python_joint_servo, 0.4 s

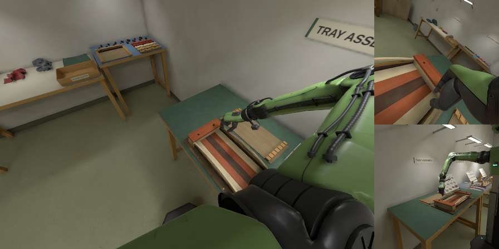R joints -50 108 98 17 79, 425 -399 112, 1 4 -100, 79 62 3, 9, tips 15 30 125, 15 63 126, 6 44 74, -10 40 66. Torso joints 798. Base. Head -23 51. Camera 122 -30 687, 57 -24 -78, -39 -92 0
arm.servo_j([-0.875, 1.882, 1.715, 0.291, 1.371])
arm.gripper.move(0.009)
arm.move_thumb(0.015, 0.030, 0.125)
arm.move_index(0.015, 0.063, 0.126)
arm.move_middle(0.006, 0.044, 0.074)
arm.move_ring(-0.010, 0.040, 0.066)
torso.move(0.798)
base.move(0.000, 0.000, 0.000)
head.move(-0.399, 0.899)

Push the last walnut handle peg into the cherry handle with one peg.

arm.servo_j([-0.876, 1.878, 1.712, 0.294, 1.367])
arm.move_ring(-0.010, 0.040, 0.065)
base.move(-0.105, 0.007, -0.137)
